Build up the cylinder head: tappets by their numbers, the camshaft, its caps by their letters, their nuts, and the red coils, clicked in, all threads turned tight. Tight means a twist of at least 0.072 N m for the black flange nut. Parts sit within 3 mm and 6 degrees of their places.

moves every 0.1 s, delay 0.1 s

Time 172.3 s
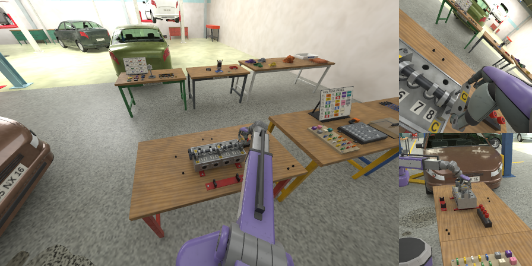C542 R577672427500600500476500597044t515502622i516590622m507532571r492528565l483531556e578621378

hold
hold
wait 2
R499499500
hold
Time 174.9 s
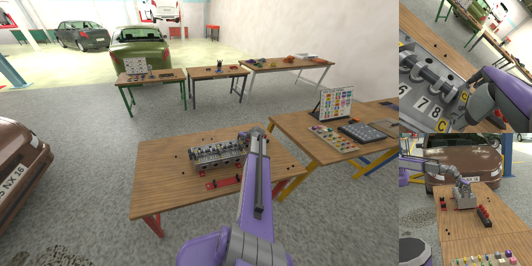C542 R576681426501600500476500597047t515500622i515593621m507532570r493529565l483531556e577628377

R499479500t500495500i500504499
R497474504i500503499l501500500
R494474508t500498500i500502500m500501507r500500503l500501504
R491481512i500502500m500502509r499500503l500500506
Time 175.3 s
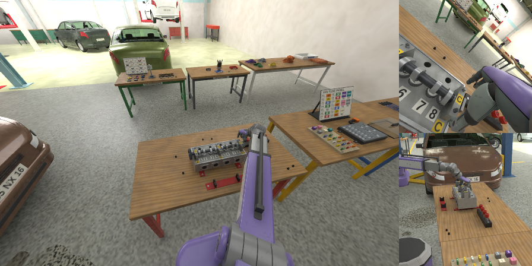C542 R576673428501600500476500597053t515495622i515596621m507532570r493529564l483531556e576621378

R490490513m499503510r499501509l500500510
R493497509500501500500m499503509l500500506
R497499504i500501500m499502507l500500506
Rm500501506r500501503l500500504
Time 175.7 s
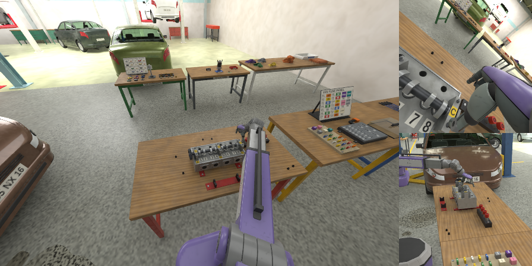C542 R573669432501600500477500597056t515496622i515598620m506535582r492529573l482531565e574619382

Rr500501503l500500504
hold
Ri501501500m500501502l500501501
Rt500499500i503502500m499506511
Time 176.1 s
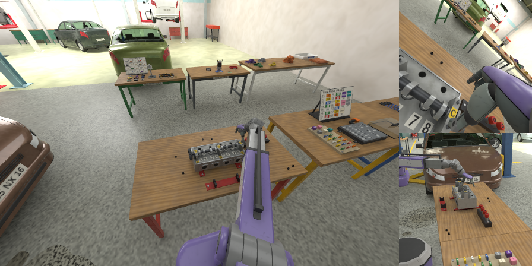C542 R572669432501600500477500597056t515496622i515598620m506536587r492531577l482531569e574619382

Rt500497500i506504499m498523527l500501501
Rt500495500i506505499m499552534r500501501
Ri506504499m501560525l500501502
Rm502543510
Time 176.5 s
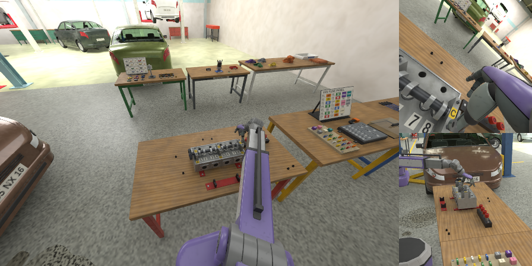C542 R572669432501600500477500597086t515491622i522603619m505581622r492531578l482532569e574619382

Rt500499500m502524501
hold
hold
R494495506t500504500i500497501m500495499
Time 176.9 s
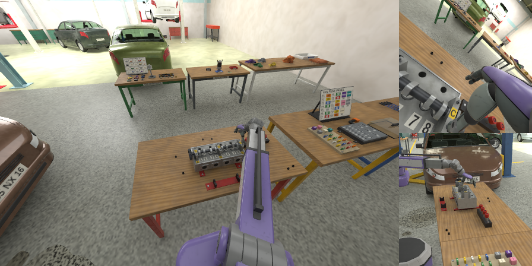C542 R572669432501600500477500597093t515490622i524604619m507604623r492532578l482532570e574619382

R487493513t500507500i500494502m500491499
R477501523t500510500i500491503m500489500
R470514530500501500500t500511500i500490503m500490500
R466524534t500511500i500489502m500490500
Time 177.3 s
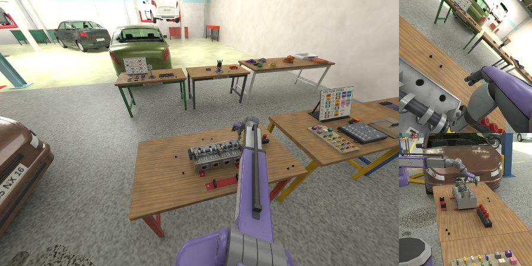C542 R566669439501600500477500597082t515498622i524597621m507595623r492532578l482532570e570618386

R466528534500501501500t500511500i500489501m500489500
R466530534501501501500t500510500i500489501m500489500
R467532533t500508500i500489500m500489500
R467533533501501500500t500506500i500489500m500493500
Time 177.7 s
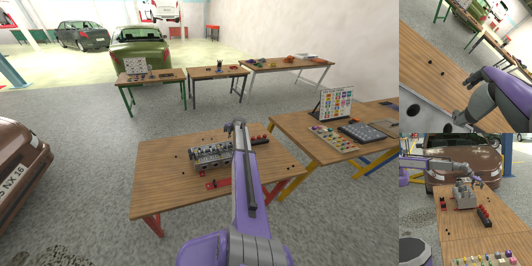C542 R552681453500600500479500598056t515511622i524583623m506581623r492532578l482532570e559627400

R467533533t500505500i500492500m500495500
R468533532500501500500t500506500i500497500m500496500
R468534532t500502500i500499500m500499500
R469536531501501501500t500502499i500496499m500496499r500499498l501500500
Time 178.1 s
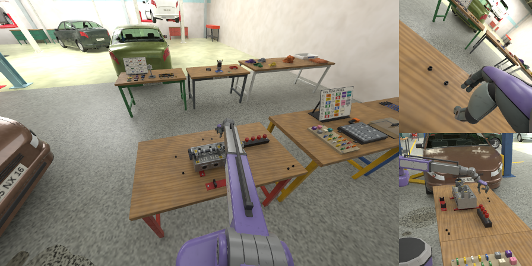C542 R538697468501600499480501598041t515518622i524574623m506574623r492532578l482532570e545642417

R471535529501501501500t500497500i500499500m500499500r499500500
R477532522t500501500l500500501
R484526515i500502500l500500501
R493515507501501500500t500509498i499497499m500496499r500499498l501500500
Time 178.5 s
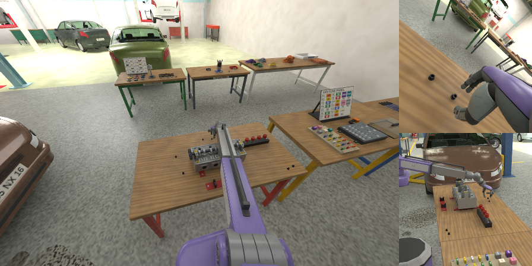C542 R528710477500600500481500598040t515518622i524573623m506573623r491532579l482532570e537654426

Rt500502500i499500500m499500500r500500499l501500500
Rt500503500m500499500
Rt500507499i500497500m500497499r500499497l501500499
Rt500500501i501501500m500501500r501500500l500500501
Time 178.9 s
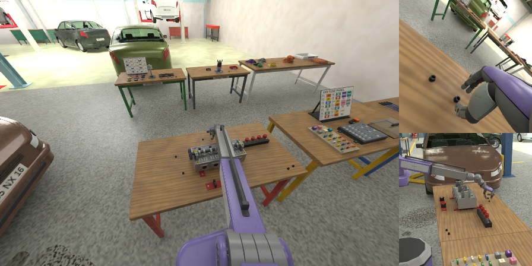C542 R527712478500600500482500598035t515522622i523573623m506572623r491532578l482532570e536656427

Rt500499500
Rm500503501r500500501
R501499499t500498500
hold
hold
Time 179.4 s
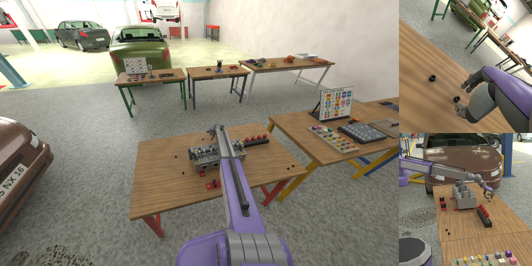C542 R528712478500600500481500598036t515522622i524573623m506573623r491531579l482532571e536656427

R501498499
hold
hold
R500508500t500504500i500498500m500496500
R499516501t500505500i500496500m500495500
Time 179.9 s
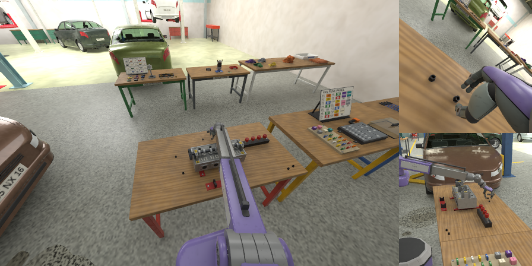C542 R528712478500600500481500598035t515523622i524573623m506572623r491531579l482532571e536656427

R499518501t500505500m500495500
R500514501t500504500i500496500m500495500
R501508500500500500500t500504500i500496500m500495500
R501503499t500504500i500496500m500495500
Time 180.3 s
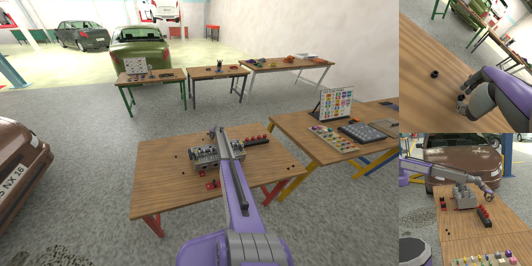C542 R528719479500600500481500598025t515528622i524569623m506566623r491531579l482532571e536661427

Rt500504500i500496500m500495500
Rt500504500i500496500m500495500
Rt500504500i500496500m500495500
Rt500504500i500496500m500495500
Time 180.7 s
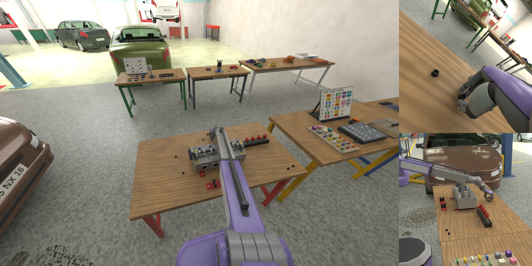C542 R528719479500600500481500598013t515533622i524563623m506560623r491531579l482532571e536662428

Rt500504500i500496499
Rt499499500i500496499m500499500
Ri500497499
Ri499500500
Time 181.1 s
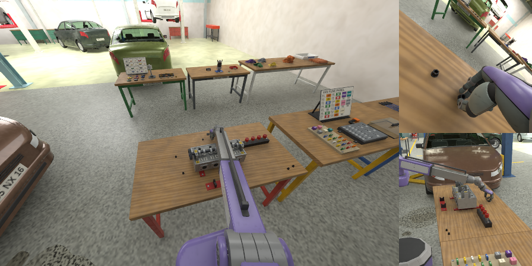C542 R528719479500600500481500598010t515533622i524558622m506558624r491531579l482532571e536662428

Ri500501500
hold
R500499499
hold
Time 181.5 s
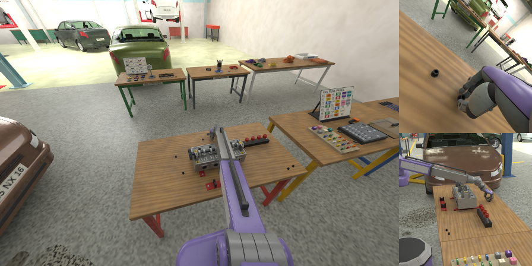C542 R528719479500600500481500598011t515533622i524559622m506558623r491531579l482532571e536662428

Rt501506499i500503501m500496499r500500499l501501499
Rt501509497i499502500m500495497r500499496l501500497
Rt501507498m500496498l502499496
Ri499499500m500497499r500499496
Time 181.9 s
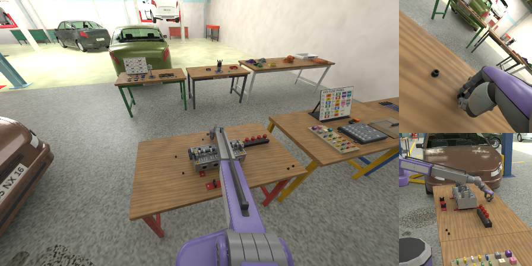C542 R528719479500600500481500598006t516537621i523562622m506555622r491531576l482532568e536662428

Rt500504499i500498500r500499496l501499496
Rt500505499i500497500m500496499r500499496l501499496
R501497499t500507498i500496499m500495498r500499496
R501485495r500499496l501500496
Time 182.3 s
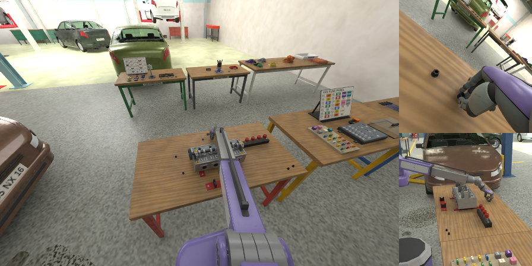C542 R528719479500600500481500598006t516537621i524561623m507555623r492529572l483530563e536662427

R501471489t500509497i499496499m499495498r500499496
R502460478500499500500r500499496l501500497
R504456468r500499496l501500497
R505456461501499500500i499495499r500500496
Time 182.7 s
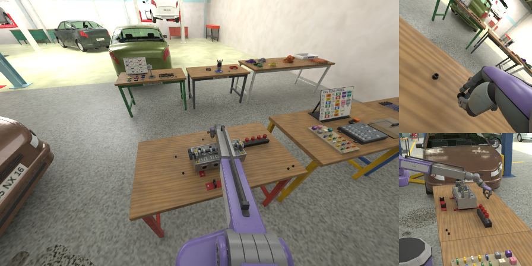C542 R528705471500600500481500598005t516538621i523562623m506554622r492528568l483530559e537650419

R505458458501499500500t500510497i499494499m500495498r500500496
R505460457t500511496i499493499l500501499
R504462456500498501500m500494497r500500497
R504462455t500512495i499493498m500493497
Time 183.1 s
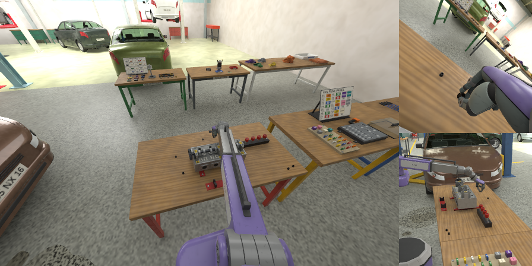C542 R530689454500600502479498598004t515538622i523561623m506554623r492528565l483531557e539636402

R505463454r500501498
R505463454500499500500
R505465454500498500500
R505469454
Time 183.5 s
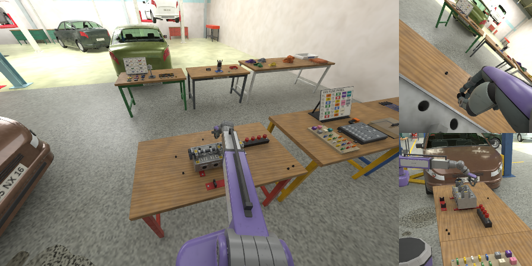C542 R531677439499600502478498598004t515538622i523561622m507553623r492529564l483531556e540627388

R505475456500498501500
R504490466
R502503478
R501508489
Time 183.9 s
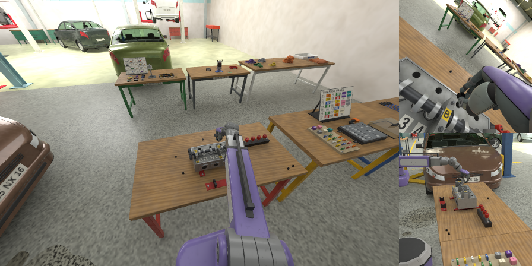C542 R533669423498600503476497597004t515538622i523561622m507553623r492529564l483531556e542619372

hold
hold
hold
hold
R501503500500500499500
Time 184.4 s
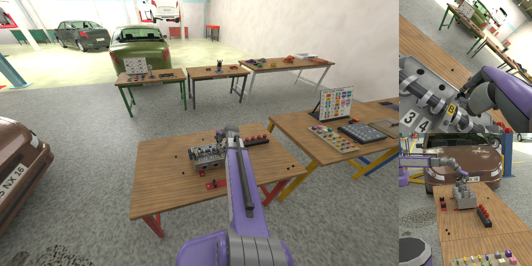C542 R533671422498600502476497597004t515538622i523561622m507553623r492529564l483531556e542621369

R501507501
R501508500500500499500
R501506500
R500504499
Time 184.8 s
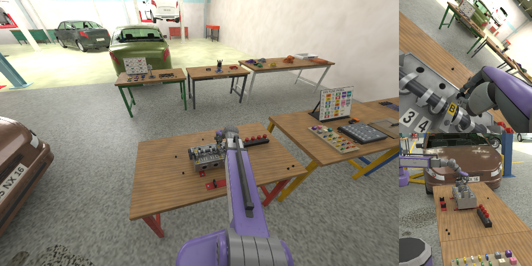C542 R533674422500600502476498597004t515538622i523561622m507553623r492529564l483531556e542623369

R500504499
hold
hold
hold
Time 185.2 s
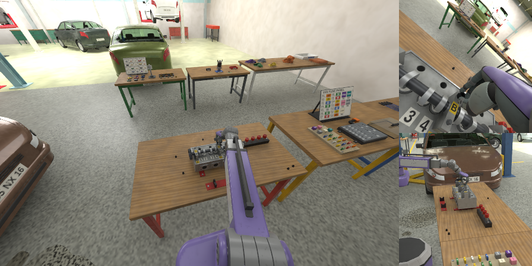C542 R533675422500600502476498597004t516538621i523561622m507553622r492529564l483531556e542624369

R501499500500499500500t500506498i500497500m499497499
R501499500500498500500t500501500i500499500m500501500r500500501
R501499500500499500500t500499500i500501500r500500501
R502499500500501500500r500500499
R508500502499502500500t500499500i500501500m500501500r500500499
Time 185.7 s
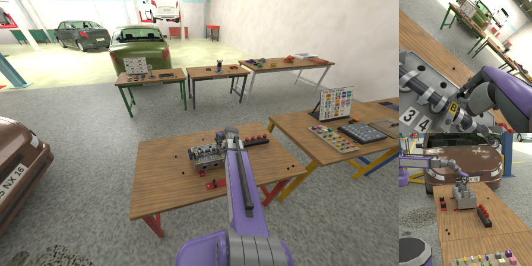C542 R533675422500600502475498597006t516536622i523562623m507554623r492529565l483531557e542624370

R514501504498501499500i500502500m500502500
R510501509t500495500i500506500m500505500r500500501
R499500511499500500500t499494500i500508500m500510500r499500503l499501504
R480499504t499494500i500506500m500510500r499499506l500500508
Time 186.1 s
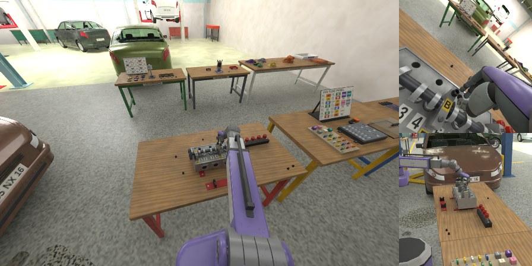C542 R536676425500600500476500597015t516533622i523567623m507559623r492529566l483531558e544624374

R467499493i500502500r499501509l500499508
R476499480i500499500l500500508
R494499474t507504499i500498500r500502505l500502505
R521499483t503502499i500498500l500502504
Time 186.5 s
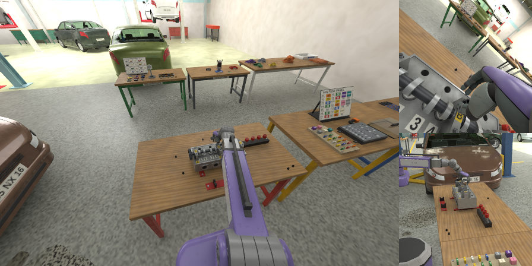C542 R529675419500600500476500597024t515529622i523569623m507566623r492530575l482531567e538624368

R535500499t501501500i500497500r500501502
R528500518r500501502
R507500528m499493498l500500502
R480499519t499500500i499495499m499498499
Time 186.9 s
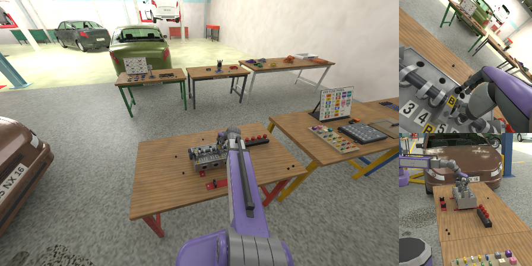C542 R536676424500600500476500597022t516529622i524567623m507566623r492531578l482532569e544624373

R466500499i500499500m499500500
R476499478m500501501l500500501
R495499469t509505500
R522499480
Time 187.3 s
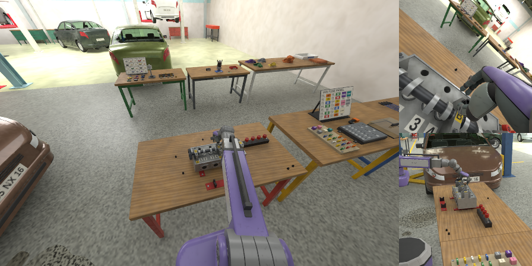C542 R529676419500600500476500597023t514528622i524566623m506566623r492532578l482532570e538624368

R535500499t501501500
R528500520m499492498
R508500529m499491497
R481500519i498494499m500498499
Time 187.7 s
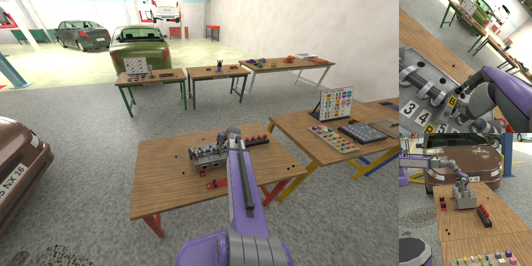C542 R536676424500600500476500597022t515529622i524567623m506566623r492532578l482532570e544624373

R466500500i500499500
R476499479
R495499469t508505499
R522499480
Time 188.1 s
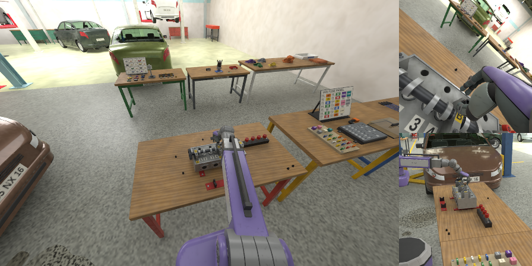C542 R529676419500600500476500597022t515528622i524566623m507566623r492532578l482532570e538624368

R535499500t501501500
R528500520t499500500
R508500529m499492498
R481500519i498494499m499498500
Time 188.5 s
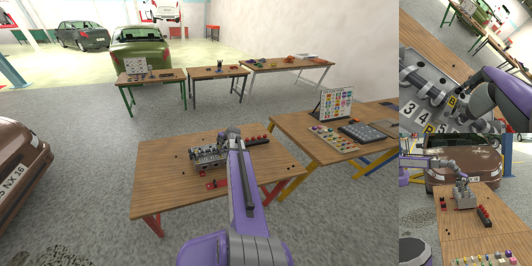C542 R536676424500600500476500597022t515529622i524567623m507566623r492532578l482532570e544624373

R466500500i499498499
R476499478m500501500
R496499469t509505500i500501500
R522499480t504503500
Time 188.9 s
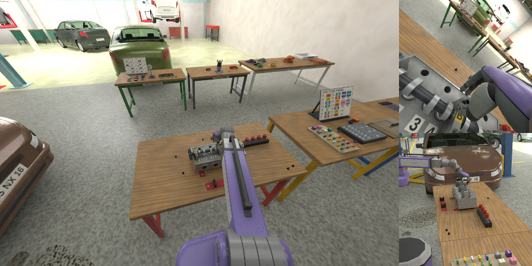C542 R528676421500600500476500597023t513527622i523565622m506566623r492532578l482532570e537624371

R535500500t501501500
R527500520m498491498
R508500529m499491498
R481500519i499494500m500498500
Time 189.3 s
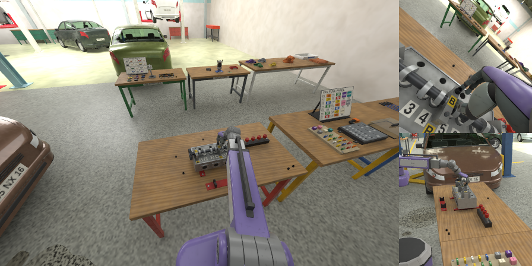C542 R537676422500600500476500597023t515529622i524568623m506567623r492532578l482532570e545624369

R466500500i500498500
R476499478
R496499470t508506499m500501500
R522499480i500501500
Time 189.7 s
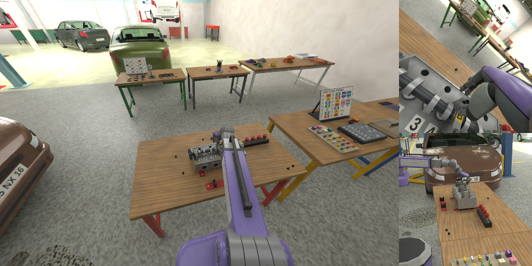C542 R529676419500600500476500597022t515528622i524565623m506566623r492532578l482532570e538624368

R535499500t500501500
R528500520m499492498
R508500529i498497499m499491498
R482500519i498494499m500498500
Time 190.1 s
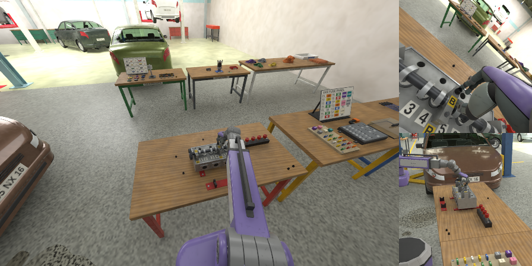C542 R537676422500600500476500597023t515529622i524569624m506567623r492532578l482532570e545624369

R466500500i500499499
R476499478m500501500
R495499469t508505499i500501500
R522499480
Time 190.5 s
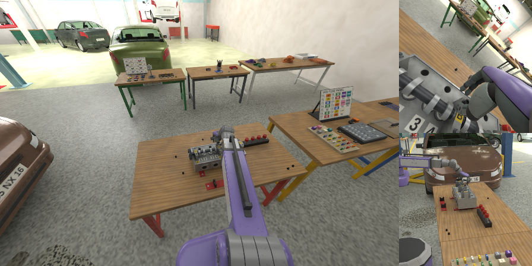C542 R529676419500600500476500597022t514528622i524566623m506566623r492532578l482532570e538624368

R535500500t501501500
R528500520
R508500529m499492498
R481500519i499494499m500498499
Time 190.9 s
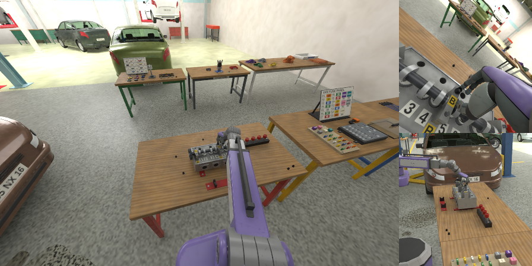C542 R536676424500600500476500597022t515529622i524567623m506566623r492532578l482532570e544624373

R466500500i500498500m500500501
R476499478m500501500
R495499469t508505499
R522499480
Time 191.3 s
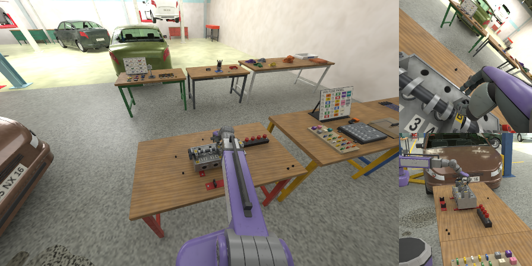C542 R529676419500600500476500597022t515528622i524566623m506566623r492532578l482532570e538624368

R535499500t501501500
R528500520m499491498
R508500529m499491498
R482500520i497494499m500498500
